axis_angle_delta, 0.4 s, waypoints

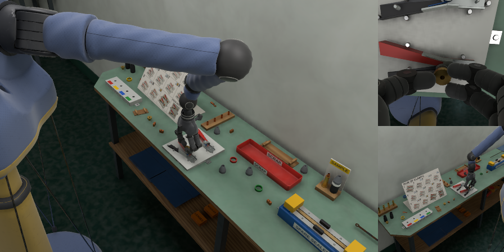R 393 -625 56, 0 0 -100, -64 -77 0, 13, tips 0 -19 158, 15 17 160, -15 17 160. Base. Camera -801 -862 1163, 77 15 -63, 21 -98 2

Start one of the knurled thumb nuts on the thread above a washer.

position: 0.1 -0.1 -0.1; rotation: 0.00 0.00 -1.00 42.4; gripper: 0.0; thumb: 0.0 0.6 -0.3; index: 0.0 -0.4 -0.2; middle: 0.0 -0.4 -0.2
base: 0.0 0.0 0.0
